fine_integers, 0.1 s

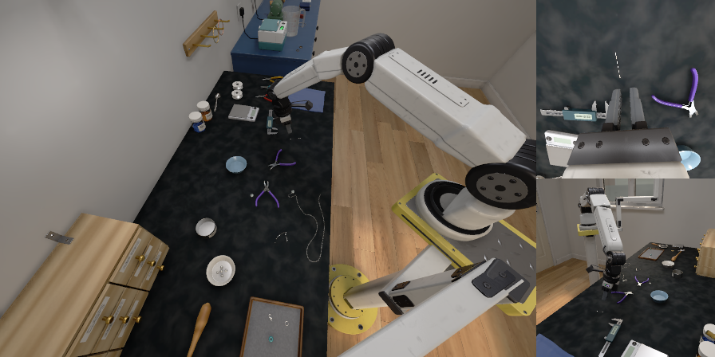R 668 -1 837, -14 -27 -95, -88 47 -1, 12. Camera 169 440 1435, 47 -31 -83, -56 -83 0
66850,-58,83709,14723,-24664,2359,1221

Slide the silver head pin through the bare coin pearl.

66581,-470,82106,14572,-24650,2390,1221
